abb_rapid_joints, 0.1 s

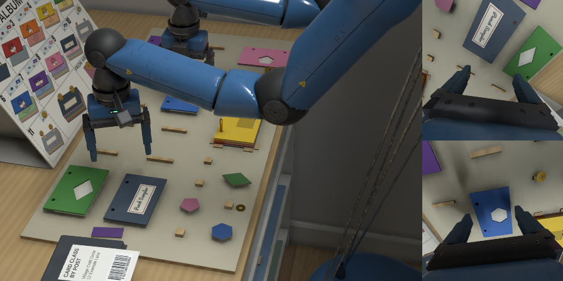R joints -12 20 82 0 -102 -80, 545 -116 50, 0 0 -100, -100 -3 0, 94. L joints -3 25 78 0 -104 -62, 584 190 76, -1 0 -100, 91 42 -1, 94. Torso joints 730. Base. Camera 105 1167 918, 23 -76 -61, -96 -27 -2
T_ROB_R: MoveAbsJ [-12.0,19.7,82.1,0.1,-101.7,-79.8], vmax, fine, tool0;
T_ROB_R: g_MoveTo 93.9;
T_ROB_L: MoveAbsJ [-2.8,25.3,78.2,0.3,-104.1,-62.5], vmax, fine, tool0;
T_ROB_L: g_MoveTo 93.5;
Set_torso [729.6];
Set_base [0.0,0.0,0.0];

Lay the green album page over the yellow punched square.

T_ROB_L: MoveAbsJ [1.8,32.4,65.6,0.2,-98.2,-80.3], vmax, fine, tool0;
Set_base [0.0,0.1,0.0];
